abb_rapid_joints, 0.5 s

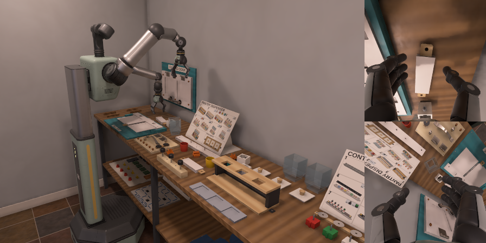R joints 140 18 -133 83 -75 50 13, 578 -183 1281, -1 1 -100, -65 76 1, 69, tips 0 -44 145, 23 43 146, 0 42 147, -23 43 147. L joints 84 28 -105 60 -72 4 -66, 635 258 897, -1 0 -100, 98 -18 -1, 76, tips 0 47 145, 23 -46 147, 0 -46 147, -23 -46 147. Torso joints 828. Base. Camera -562 -1865 1619, 54 78 -32, 82 -57 0
T_ROB_R: MoveAbsJ [140.4,17.8,-132.7,82.7,-75.2,49.9,12.8], vmax, fine, tool0;
T_ROB_R: g_MoveTo 68.9;
T_ROB_R: Set_thumb [0.0,-44.2,145.1];
T_ROB_R: Set_index [23.0,43.0,146.4];
T_ROB_R: Set_middle [0.0,42.4,146.7];
T_ROB_R: Set_ring [-23.0,42.6,146.8];
T_ROB_L: MoveAbsJ [83.5,27.8,-105.3,60.3,-71.6,4.2,-66.3], vmax, fine, tool0;
T_ROB_L: g_MoveTo 75.8;
T_ROB_L: Set_thumb [0.0,47.5,145.0];
T_ROB_L: Set_index [23.0,-46.4,146.9];
T_ROB_L: Set_middle [0.0,-46.0,146.6];
T_ROB_L: Set_ring [-23.0,-46.2,146.9];
Set_torso [827.9];
Set_base [0.0,0.0,0.0];

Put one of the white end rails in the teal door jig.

T_ROB_R: MoveAbsJ [140.4,17.7,-132.7,82.7,-75.2,50.0,12.8], vmax, fine, tool0;
T_ROB_R: g_MoveTo 68.2;
T_ROB_R: Set_thumb [0.0,-44.5,145.2];
T_ROB_R: Set_index [23.0,42.9,146.4];
T_ROB_R: Set_middle [0.0,42.1,146.7];
T_ROB_R: Set_ring [-23.0,42.3,146.8];
T_ROB_L: MoveAbsJ [81.5,26.4,-106.0,57.2,-69.4,4.0,-67.6], vmax, fine, tool0;
T_ROB_L: g_MoveTo 76.4;
T_ROB_L: Set_thumb [0.0,47.5,144.9];
T_ROB_L: Set_index [23.0,-46.7,146.9];
T_ROB_L: Set_middle [0.0,-46.7,146.6];
T_ROB_L: Set_ring [-23.0,-45.8,146.8];
Set_base [0.1,0.0,0.0];
